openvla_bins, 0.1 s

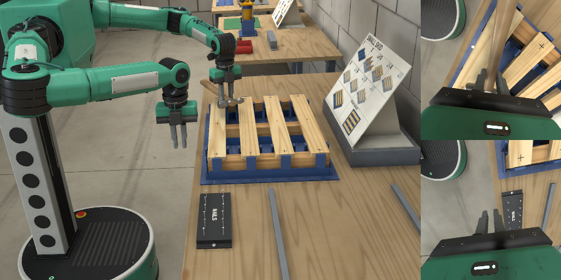R -86 9 1268, 6 89 44, 100 -5 -4, 14. L 61 -157 1686, 6 89 45, 92 -22 32, 24. Base. Camera 749, -6 -89 -45

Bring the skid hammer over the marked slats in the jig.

128 128 128 128 128 128 31 128 133 130 128 128 128 0 128 128 128
